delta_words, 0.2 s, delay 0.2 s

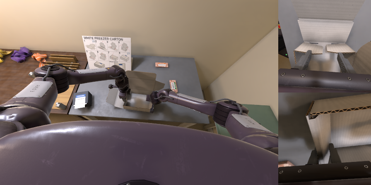R 111 791 346, 3 93 37, -99 -2 15, 23. L -104 751 353, 1 100 1, 18 -1 98, 68. Base. Camera 838, 0 89 46, 100 0 0

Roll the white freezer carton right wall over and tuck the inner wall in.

R right 1 down 7 away 6 tipaway 0 close 10 L right 1 away 6 tipaway 0 open 1 B500500500
